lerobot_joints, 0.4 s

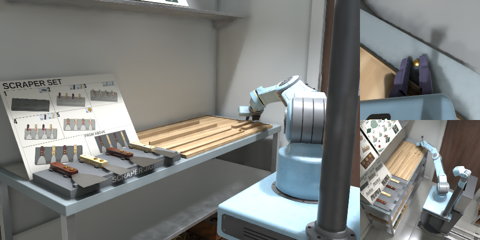R joints 65 84 54 36 -88 32 -159, 594 -681 21, 50 -58 -64, -76 -65 -1, 18. Torso joints 523. Base. Camera -248 843 363, 64 -74 -20, -76 -65 0
{"j1.pos": 65.4, "j2.pos": 84.0, "j3.pos": 54.4, "j4.pos": 35.8, "j5.pos": -87.6, "j6.pos": 31.7, "j7.pos": -158.6, "grip.pos": 25, "t1.pos": 523.4, "forward.pos": 0.0, "left.pos": 0.0, "turn_left.pos": 0.0}

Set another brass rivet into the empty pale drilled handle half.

{"j1.pos": 65.2, "j2.pos": 84.2, "j3.pos": 54.2, "j4.pos": 35.7, "j5.pos": -87.7, "j6.pos": 31.4, "j7.pos": -158.3, "grip.pos": 25, "t1.pos": 523.4, "forward.pos": 0.0, "left.pos": 0.0, "turn_left.pos": 0.0}
